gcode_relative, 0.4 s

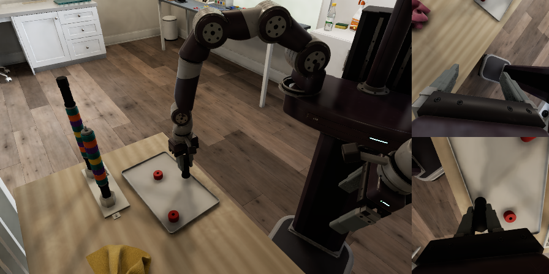R 329 -458 82, -1 1 -100, 95 -32 -1, 27. L 421 59 327, -5 -40 -92, -98 -16 12, 94. Base. Camera 873 60 763, -63 -49 -60, -61 79 0

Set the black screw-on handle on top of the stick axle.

T1 G91 G1 X8.0 Y-4.8 Z44.8 A0.4 B-0.2 C12.3 S0.0
T2 G91 G1 X-0.4 Y0.4 Z0.1
